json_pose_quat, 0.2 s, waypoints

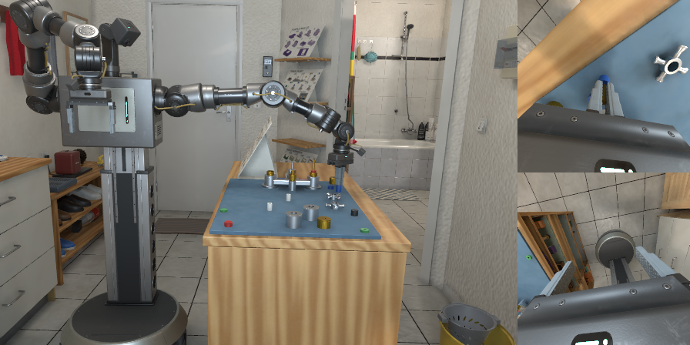R 453 61 1144, 0 0 -100, 0 -100 0, 110. L 123 915 914, 0 -1 -100, 64 -77 0, 7. Base. Camera 1725 524 1292, -98 4 -21, 3 100 3
{"right": {"position": [0.453, 0.061, 1.144], "rotation": [0.000, 1.000, 0.000, 0.000], "gripper": 0.110}, "left": {"position": [0.123, 0.915, 0.914], "rotation": [0.002, 0.940, 0.341, -0.003], "gripper": 0.007}, "base": [0.000, 0.000, 0.000]}

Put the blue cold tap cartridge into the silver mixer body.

{"left": {"position": [0.123, 0.914, 0.922], "rotation": [0.001, 0.940, 0.341, -0.002], "gripper": 0.000}}
